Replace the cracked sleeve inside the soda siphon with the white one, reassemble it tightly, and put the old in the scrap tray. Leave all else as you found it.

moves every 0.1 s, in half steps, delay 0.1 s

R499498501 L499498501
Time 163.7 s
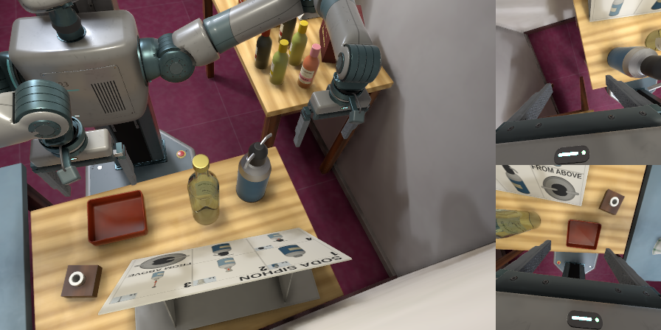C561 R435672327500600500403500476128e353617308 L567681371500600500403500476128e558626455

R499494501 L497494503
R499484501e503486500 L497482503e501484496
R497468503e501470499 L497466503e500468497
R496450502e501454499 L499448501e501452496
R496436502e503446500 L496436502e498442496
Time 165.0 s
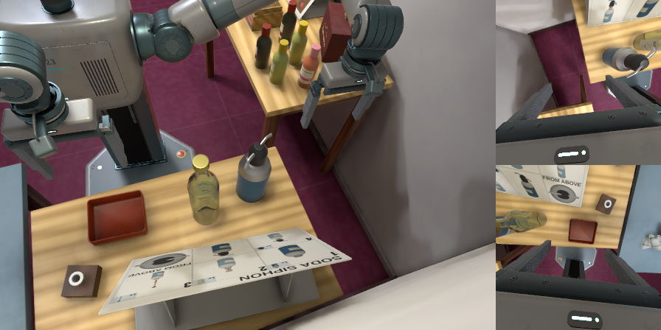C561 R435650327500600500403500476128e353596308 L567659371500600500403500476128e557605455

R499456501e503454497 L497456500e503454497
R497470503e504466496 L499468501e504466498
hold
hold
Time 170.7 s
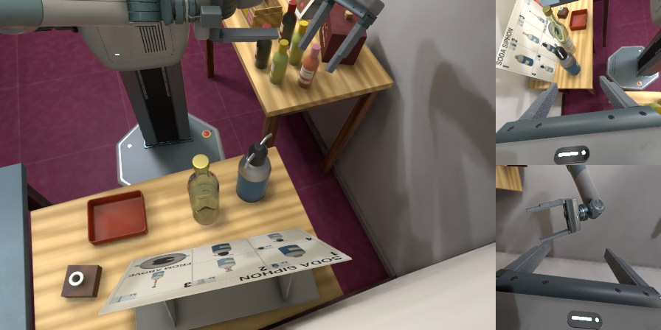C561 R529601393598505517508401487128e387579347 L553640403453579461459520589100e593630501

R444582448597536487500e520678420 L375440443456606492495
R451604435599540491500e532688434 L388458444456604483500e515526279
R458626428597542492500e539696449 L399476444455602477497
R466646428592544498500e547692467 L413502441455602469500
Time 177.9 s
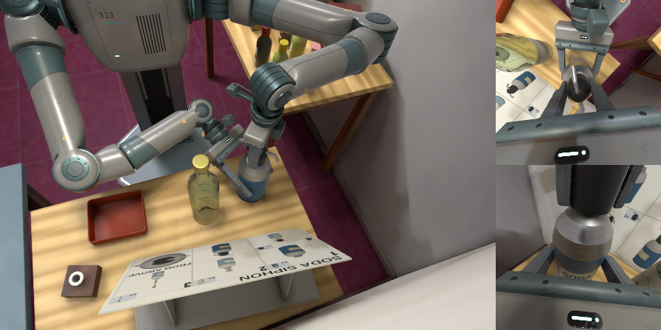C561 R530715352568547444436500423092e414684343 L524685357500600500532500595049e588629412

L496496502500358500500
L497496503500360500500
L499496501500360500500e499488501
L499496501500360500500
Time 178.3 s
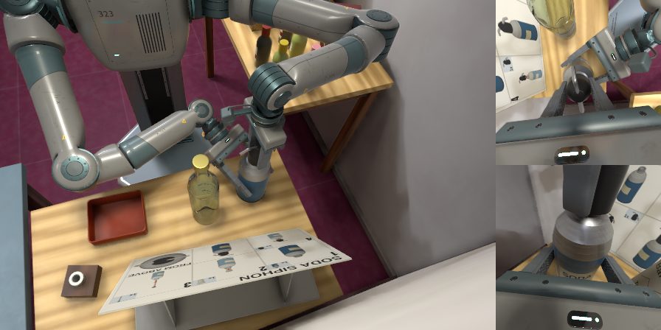C561 R530715352568547444436500423092e414684343 L524685357500600500452500588049e588627412

L499496501500360500500
L499496501500360500500e499488501
L499496501500360500500
L499496501500358500500
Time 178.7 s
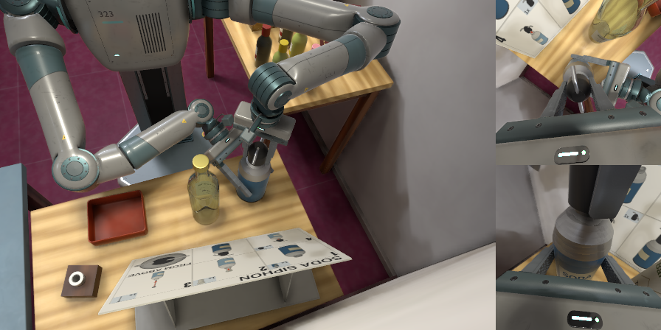C561 R530715352568547444436500423092e414684343 L524685357500600500403500525049e588625413

L497496503500358500500e497486500
L496496502500360500500
L496496502500360500500
L499496501500360500500e496482502
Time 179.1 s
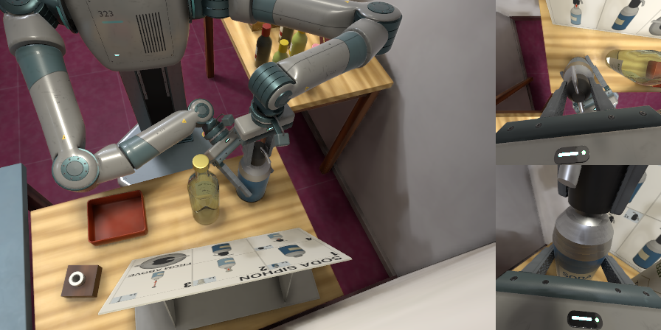C561 R530715352568547444436500423092e414684343 L524685357500600500416500445049e587622413

L499496501500360500500
L499496501500364500500
L499496501500372500500
L499496501500396500500
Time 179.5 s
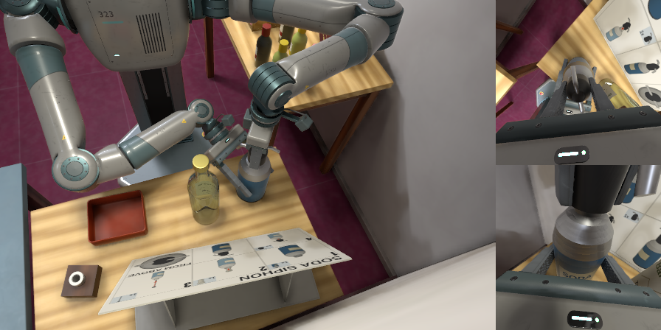C561 R530715352568547444436500423092e414684343 L524685357500600500482500402049e587620414

L499496501500426500500
L497496500500458500500
hold
hold
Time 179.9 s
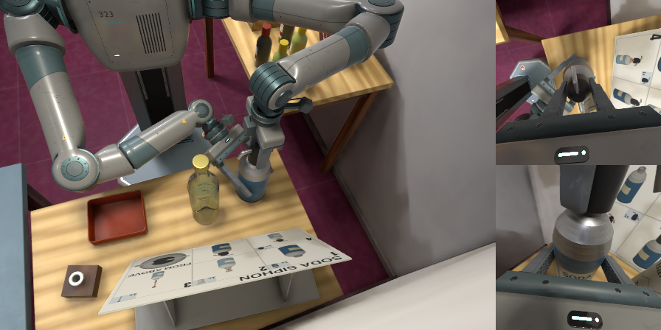C561 R530715352568547444436500423092e414684343 L524685357500600500532500405049e587619414

hold
hold
L497498503500500500519
hold
hold
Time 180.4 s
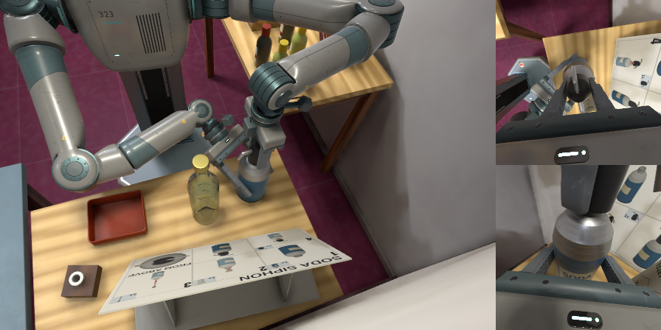C561 R530715352568547444436500423092e414684343 L524685357500600500534500406058e587619414

hold
L499484501500514500506
L497462500499536499500
L497432500499568499511e494474500
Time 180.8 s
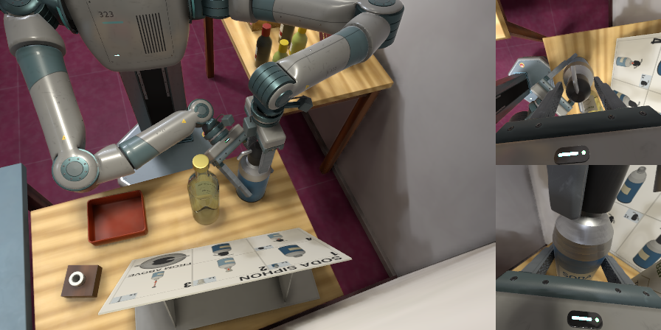C561 R530715352568547444436500423092e414684343 L524684357500600500533500406074e587619414

L496406502499602499500e490464499
L497404503500626500500
L497428503501638499500
L499460501501642499500
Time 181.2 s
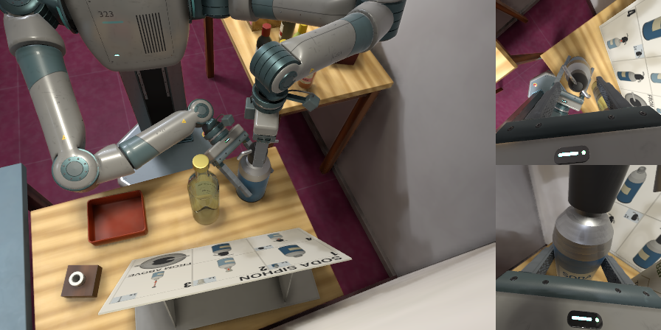C561 R530715352568547444436500423092e414684343 L524671357500600499483499402085e586614414

L497484503501644499500e498516487
L499494501500644500500e500518492
L497498503500644500500
L497498503500644500500
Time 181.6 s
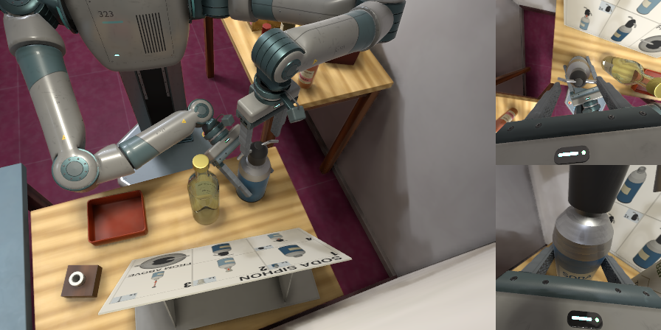C561 R530715352568547444436500423092e414684343 L524667357500600500415500447085e586615413

L496498502500644500500
L497498500499644499500e498522487
L497498500499644499500
L497498503499644499500
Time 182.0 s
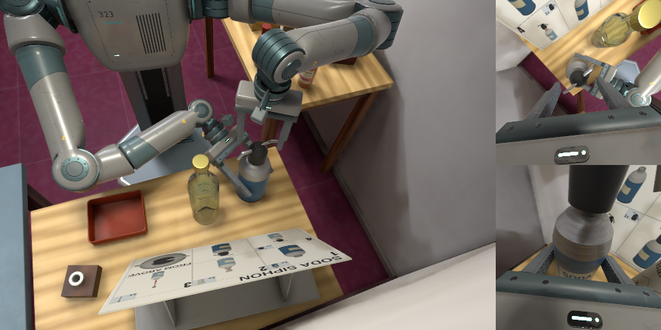C561 R530715352568547444436500423092e414684343 L524667357500600500404500528085e586619411

L497498503500644500500e498520490
L497498503501644499500
L499498501500644500500
L497498500499644499500
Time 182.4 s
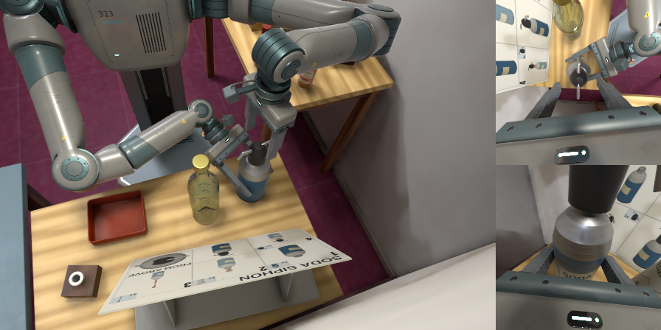C561 R530715352568547444436500423092e413684343 L524667357500600500457500590085e586622410

L499498501499644499500e500518494
L497498503499644499500
L497498503500644500500
L497498503500644500500
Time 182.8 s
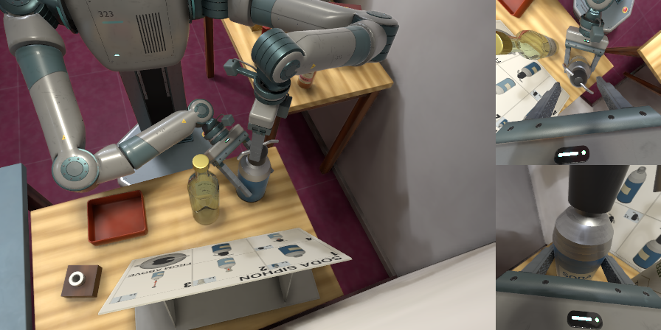C561 R530715352568547444436500423092e414684343 L524667357500600500539500592085e585625409

L499498501500644500500e497518492
L497498500500644500500
L497498503499644499500
L496508502499640499500e500512497
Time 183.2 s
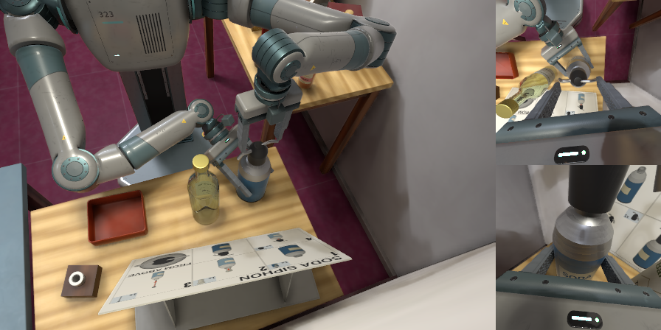C561 R530715352568547444436500423092e414684343 L524667357500600500595500532085e585629408

L497524503500630500500e505492510
L497550503500610500493e509496517
L499580501500590500500e512522517
L499588501500566500492
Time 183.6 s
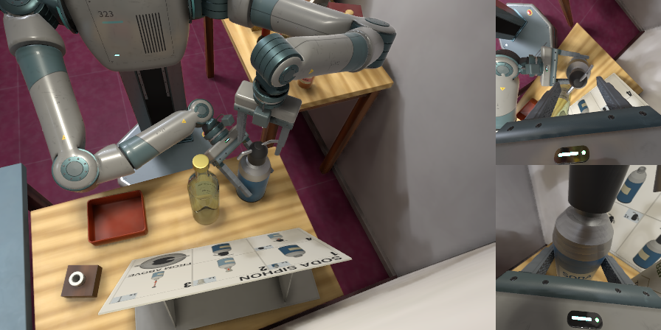C561 R530715352568547444436500423092e414684343 L524670357500600500590500457084e586629408

L499576501500546500500
L497548503500528500500
hold
L496506502500504500460
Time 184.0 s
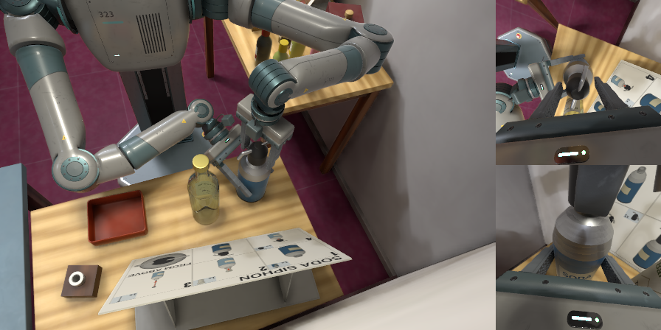C561 R530715352568547444436500423092e414684343 L524684357500600500572500430076e587635410

L497500500500500500460
L497498500500500500460
L497498500500500500490
L497498500500490500490
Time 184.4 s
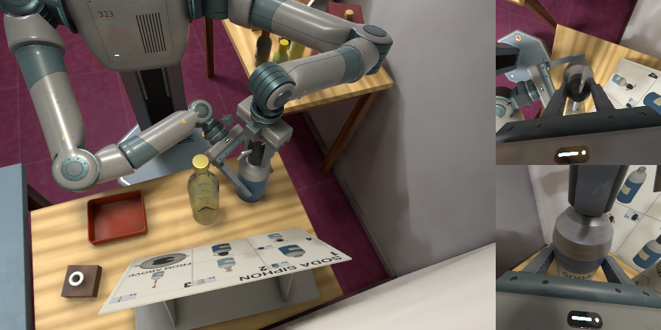C561 R530715352568547444436500423092e414684343 L524685357500600500570500429049e587636410

L499498501500474500490
L499498501500444500500
L499498501499410499500
L497498500499384499500e500490500
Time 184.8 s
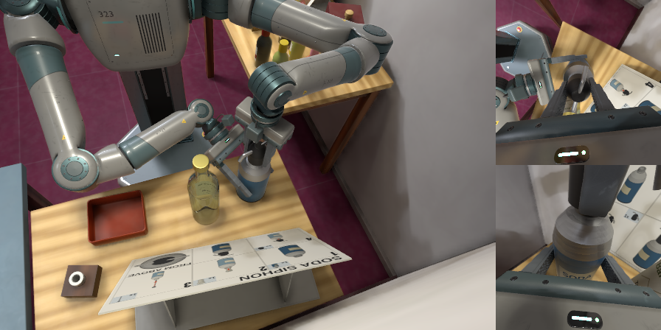C561 R530715352568547444436500423092e414684343 L524685357500600500583500444049e587636410

L497498500499370499500
L497498500500366500500
L499498501500364500500
L499498501500362500500e500490503
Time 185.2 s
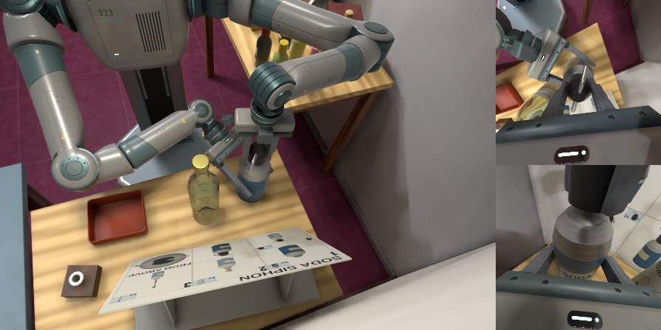C561 R530715352568547444436500423092e413684343 L524685357500600500599500515049e587634410

L499498501500362500500
L497498500500362500500
L499498501500362500500e499488501
L499498501500362500500
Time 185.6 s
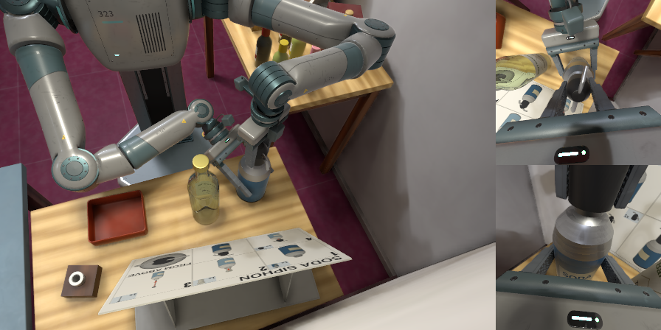C561 R530715352568547444436500423092e414684343 L524684357500600500558500582049e588632411

L499498501500362500500
L497498500500362500500
L497498500500362500500e497490497
L497498500500362500500
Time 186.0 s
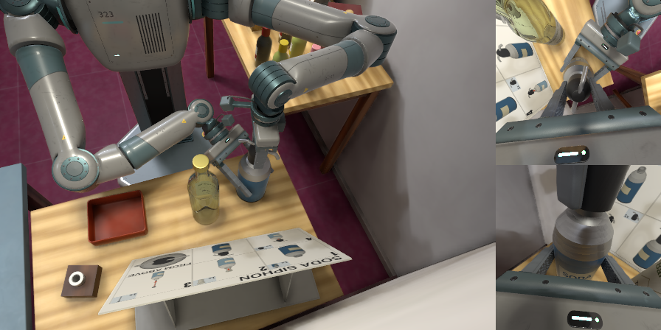C561 R530715352568547444436500423092e414684343 L524684357500600500481500598049e588630412

L499498501500362500500
L499498501500362500500e499486501
L499498501500362500500
L499498501500362500500
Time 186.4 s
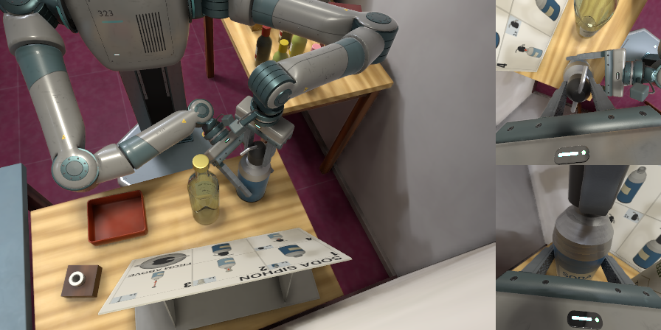C561 R530715352568547444436500423092e413684343 L524684357500600500416500554049e588628412

L499498501500362500500
L499498501500362500500e499488501
L497498500500362500500
L497498500500362500500
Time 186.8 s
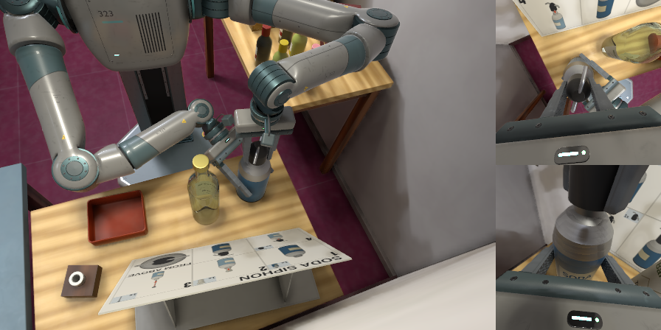C561 R530715352568547444436500423092e414684343 L524684357500600500403500476049e588626412

L497498500500362500500
L497498500500362500500e500486503
L497498500500362500500
L497498500500366500500
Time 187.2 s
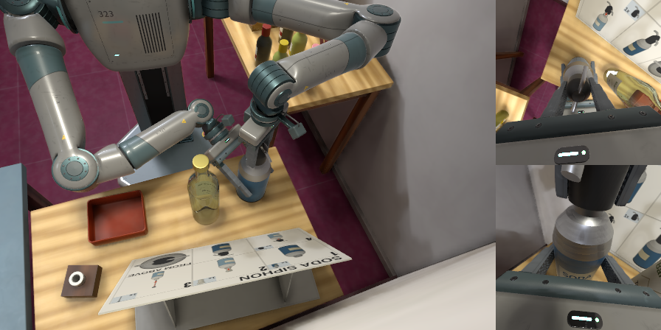C561 R530715352568547444436500423092e414684343 L524684357500600500450500413049e587624412

L497498500500370500500
L499498501500388500500
L499498501500414500500
L499498501500444500500e500492503
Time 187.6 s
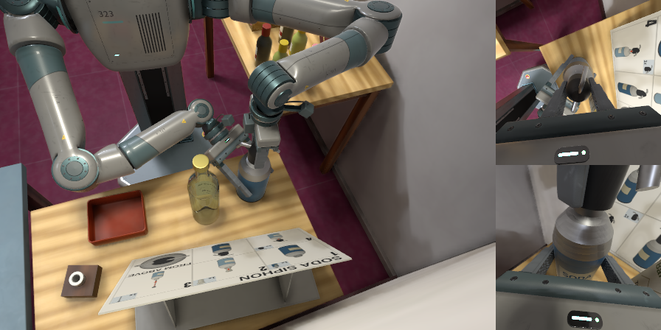C561 R530715352568547444436500423092e414684343 L524684357500600500520500402049e587622413

hold
hold
hold
L497498500
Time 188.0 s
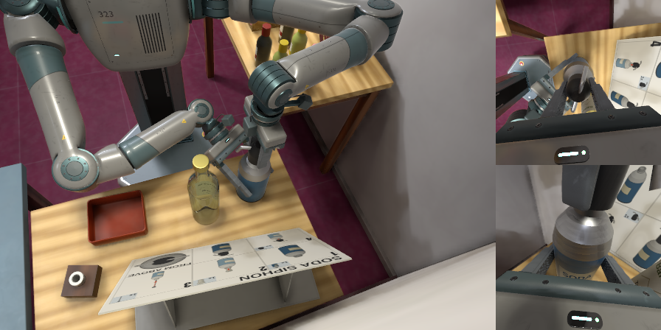C561 R530715352568547444436500423092e414684343 L524684357500600500537500407049e587621413

hold
L497498500500500500520
hold
R499498501
hold
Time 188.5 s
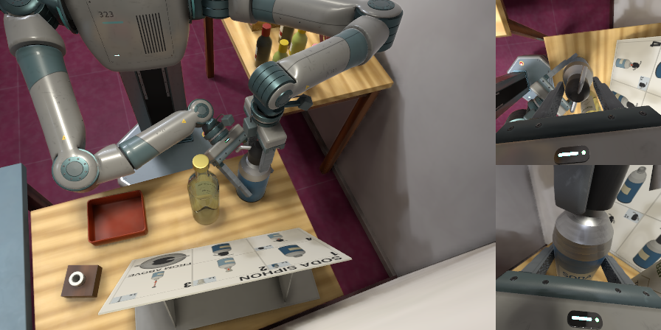C561 R530715352568547444436500423092e414684343 L524684357500600500537500407069e587621413

L497494503499504499505
L497476503499522499500
L497450503500548500511
L497418503500582500500
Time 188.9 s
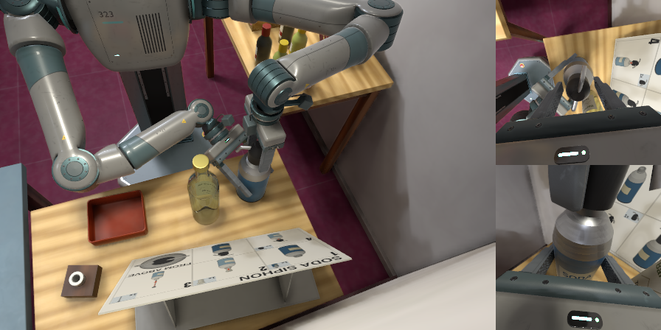C561 R530715352568547444436500423092e414684343 L524682357500600500531500405085e587620413

L497400503500612500500
L497414503500630500500
L499444501500638500500e494494492
L499474501501640499500e498504493
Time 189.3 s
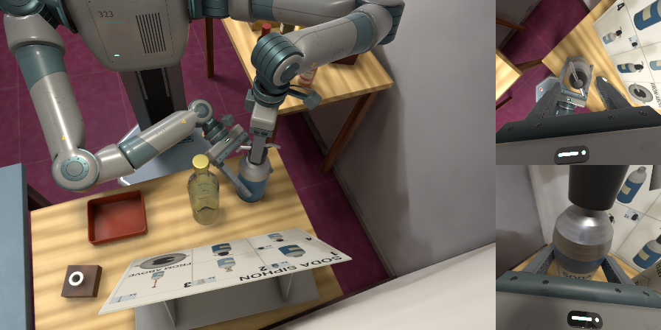C561 R530715352568547444436500423092e414684343 L524668357500600500468500405085e586616413

L499490501501642499500
L497496503500642500500
L496498502500642500500
L497498503500640500500
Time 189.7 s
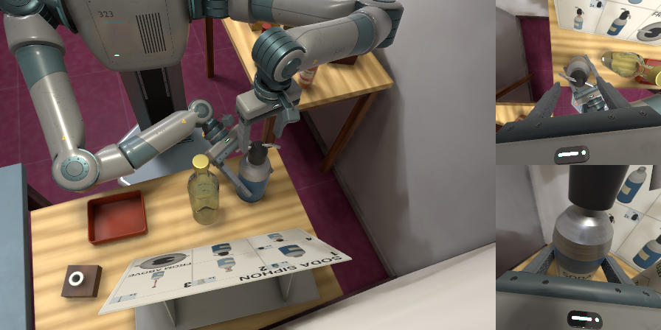C561 R530715352568547444436500423092e414684343 L524666357500600500409500459085e586618412

L496498502499640499500e500518492
L499498501499640499500
L499498501499642499500
L499498501500642500500
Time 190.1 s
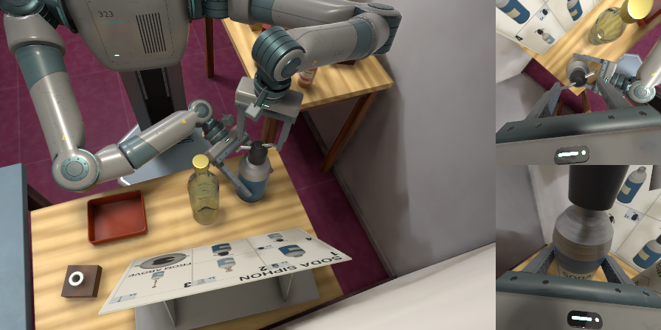C561 R530715352568547444436500423092e414684343 L524666357500600500408500539085e586621411

L496498502500640500500
L496498502500640500500e497520489
L497502503499640499500e497514492
L499518501499636499500e503490508
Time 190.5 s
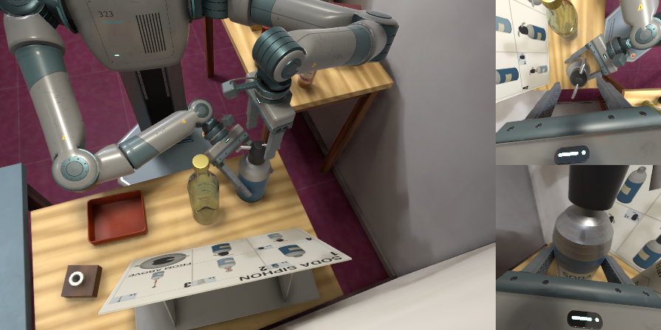C561 R530715352568547444436500423092e414684343 L524666357499600500466500594085e585625409

L499540501499628499493e506490514
L499568501500616500500e509510514
L499586501500602500491
L497582503500580500500
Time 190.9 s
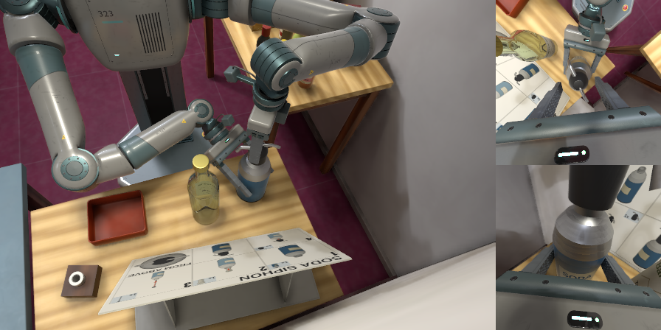C561 R530715352568547444436500423092e414684343 L524674357500600500538500592076e586624411

L499560501499556499500
L497532503499530499500
L497512503500514500460
L499502501500504500460
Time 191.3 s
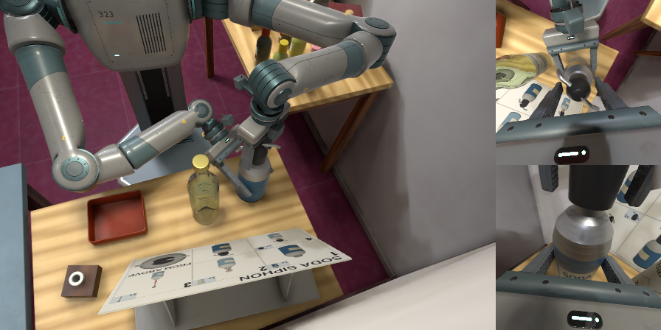C561 R530715352568547444436500423092e414684343 L524684357500600500565500576061e587631411

L499500501500500500460
L499500501500500500490
L499500501500496500490
L499498501500480500490
L499498501500458500500
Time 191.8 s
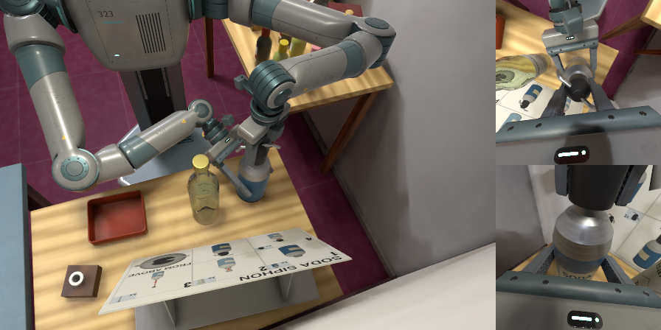C561 R530715352568547444436500423092e414684343 L524684357500600500565500576049e587631411

L499498501500422500500
L499498501500392500500
L499498501500370500500e500488503
L497498500500362500500
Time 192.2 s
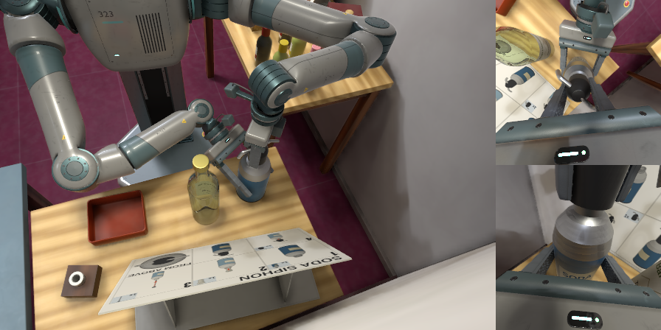C561 R530715352568547444436500423092e414684343 L524684357500600500524500597049e587631411

L497498500500358500500
L497498500500358500500
L499498501500358500500e500488503
L499498501500356500500
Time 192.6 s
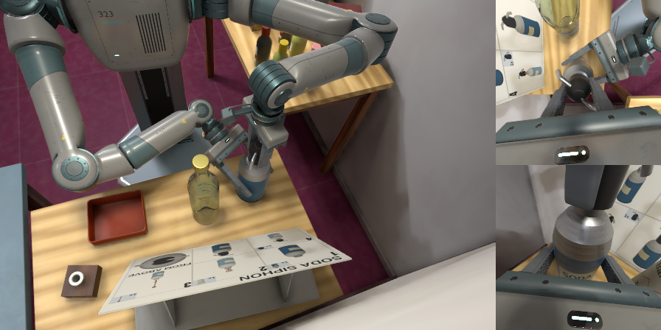C561 R530715352568547444436500423092e414684343 L524684357500600500445500584049e587629411

L499498501499356499500
L497498503499356499500
L496498502499358499500e499484501
L499498501500358500500
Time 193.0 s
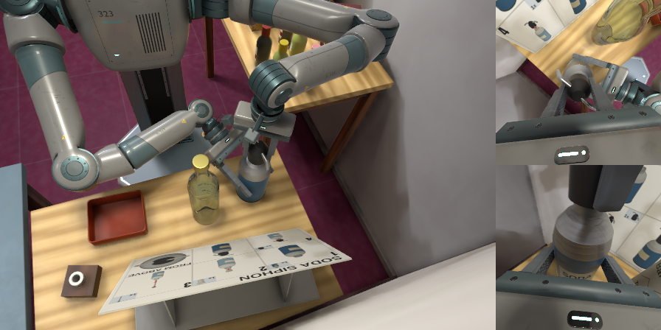C561 R530715352568547444436500423092e414684343 L524684357500600500401500515049e588627412

L499498501500358500500
L499498501500356500500
L499498501500356500500e499488501
L499498501500356500500
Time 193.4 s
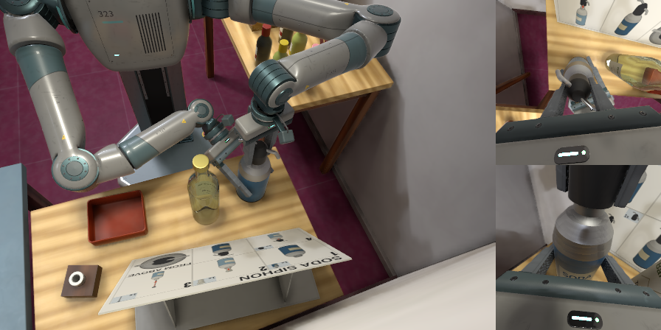C561 R530715352568547444436500423092e414684343 L524683357500600500422500437049e588624413

L497498503500358500500
L496498502500360500500
L497496500500370500500e496486499
L497494500500386500500
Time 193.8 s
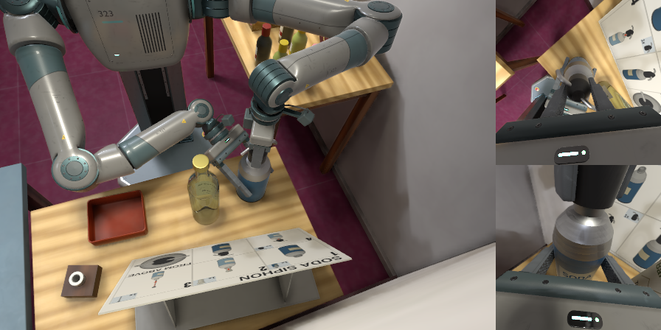C561 R530715352568547444436500423092e414684343 L524683357500600500494500400049e587622413

L499492501500422500500
L497488503
L497490503500486500500
hold
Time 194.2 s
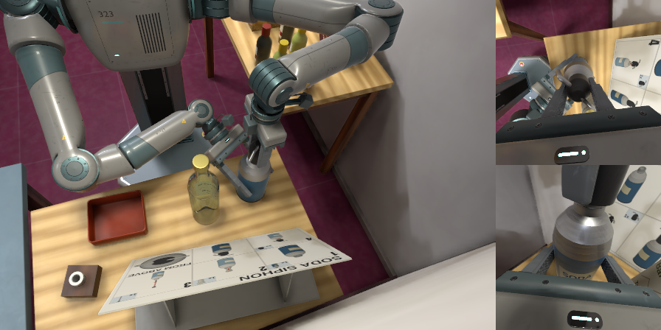C561 R530715352568547444436500423092e414684343 L524683357500600500536500407049e587620414

hold
hold
R499498501500500500536
hold
hold
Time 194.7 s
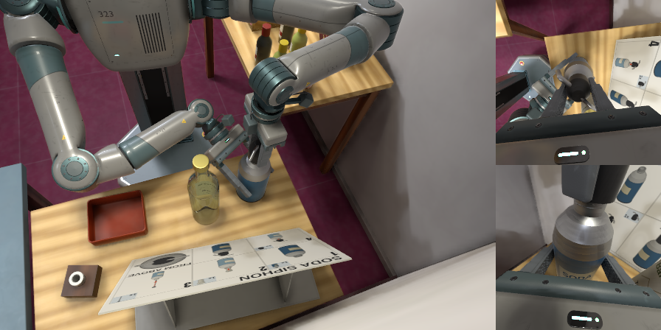C561 R530715352568547444437500423110e414684343 L524682357500600500537500407049e587620414

hold
R492494506 L497492500
R482488513 L499482501
R466476528e488494492 L499464501
R445460544e487490491 L497442503
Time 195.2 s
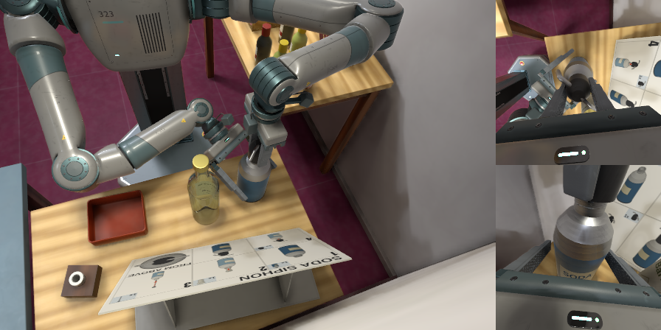C561 R529714353568547444437500423128e413684343 L524682357500600500537500407049e587620414

R428444559500498503500e488480486 L496420502499504499500
R420432568503494506500e490472485 L496402502499514499500
R420420568503490511500e495456479 L515406490500530500500
R423408568506484517500e499438475 L546428472501548499500
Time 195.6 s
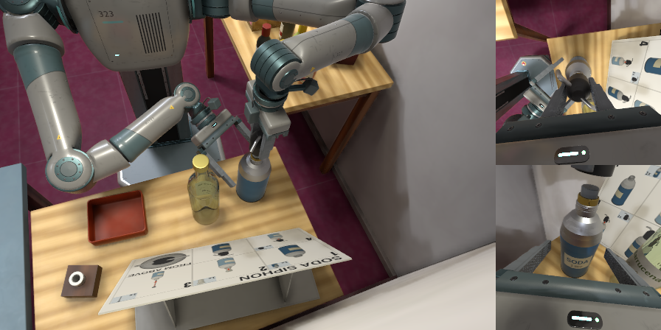C561 R519707362568548445438500422128e411681341 L524670357500600499534500406049e586614414

R426400565508480521500e503420473 L578458452501560499500
R429394565508476524500e505408472 L600484440501566499500
R430394563509474525500e502394472 L601506439499568499500
R428392562509472525500e493362469 L593526445499568499500
